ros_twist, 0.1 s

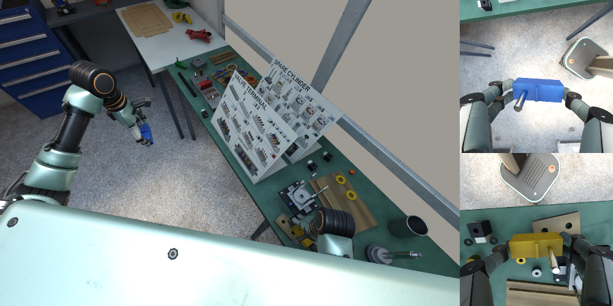R 244 -230 68, 0 -1 -100, 77 64 0, 71, tips 0 -45 145, 12 44 146, -12 44 146. L 452 370 268, 10 -7 -99, -86 -51 -5, 71, tips 0 47 146, 12 -42 146, -12 -42 147. Base. Camera 119 12 788, 50 8 -86, 17 -99 0

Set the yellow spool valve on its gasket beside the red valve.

right_twist: {linear: {x: 0.000, y: 0.000, z: 0.000}, angular: {x: 0.00, y: 0.00, z: 0.00}}
right_gripper: {position: 0.056}
right_thumb: {thumb_x: 0.000, thumb_y: 0.000, thumb_z: 0.000}
right_index: {index_x: 0.000, index_y: 0.000, index_z: 0.000}
right_middle: {middle_x: 0.000, middle_y: 0.000, middle_z: 0.000}
left_twist: {linear: {x: 0.000, y: 0.000, z: 0.000}, angular: {x: 0.00, y: 0.00, z: 0.00}}
left_gripper: {position: 0.056}
left_thumb: {thumb_x: 0.000, thumb_y: 0.000, thumb_z: 0.000}
left_index: {index_x: 0.000, index_y: 0.000, index_z: 0.000}
left_middle: {middle_x: 0.000, middle_y: 0.000, middle_z: 0.000}
cmd_vel: {linear: {x: 0.030, y: 0.032}, angular: {z: 0.00}}
